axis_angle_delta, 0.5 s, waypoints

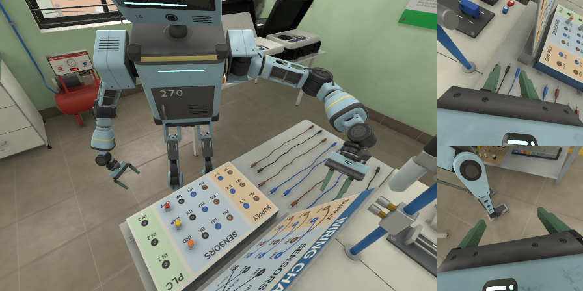R 75 -374 481, 27 63 -73, 90 -44 -5, 110. L 586 461 964, 53 -54 -65, -71 -71 1, 40. Base. Camera 903 30 1512, -72 12 -69, 14 99 3

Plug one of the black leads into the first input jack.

right position: 0.0 0.0 0.0
left position: 6.2 -1.2 -9.6; rotation: -0.03 -0.14 0.99 2.5
base: 0.0 0.0 0.0
